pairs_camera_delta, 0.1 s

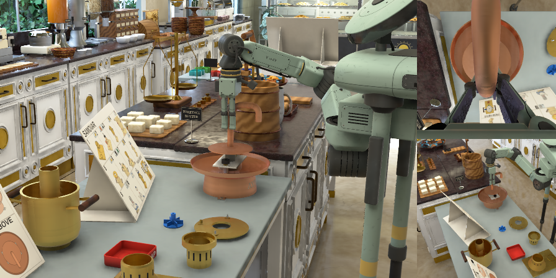R 68 -52 1986, 0 97 26, -29 24 -92, 19. Base. Camera 668, 0 -97 -25

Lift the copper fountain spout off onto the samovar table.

position x=-1 y=-15 z=-8 rotation rx=-0.3 ry=-0.3 rz=+0.1 grip=-18 | base forward=+0 left=+0 turn_left=+0.0
